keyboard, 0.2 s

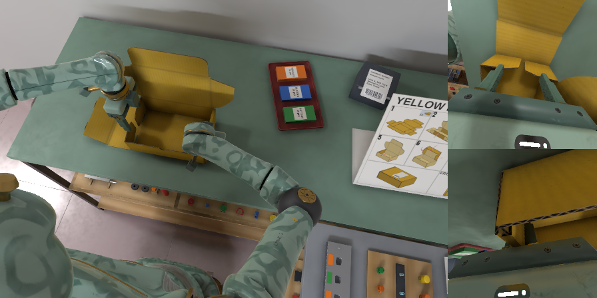R -41 878 430, 9 88 47, -98 0 20, 10. L -274 817 469, 4 100 -4, 20 3 98, 75. Base. Camera 903, 0 92 40, 100 0 0

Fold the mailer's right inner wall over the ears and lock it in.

R> f7 x1
